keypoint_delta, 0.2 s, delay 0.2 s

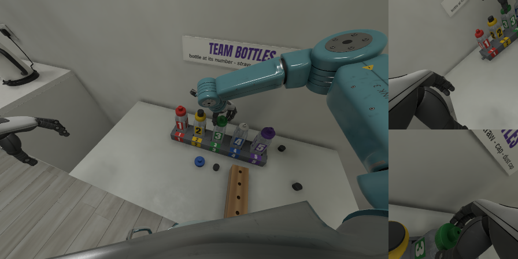R 125 432 394, 0 100 0, 86 -1 51, 58, tips 16 10 124, 21 83 125, 4 82 125. L -428 329 198, 0 100 0, -26 0 -96, 85, tips 15 3 124, 21 -97 125, 4 -97 125. Base. Camera 622, 0 78 62, 100 0 0

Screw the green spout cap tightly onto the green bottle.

R498499500552500456449501541t499497500i500503500m500503500 L500500500502500504499500496t500500500i500500500m500499500 B500500500
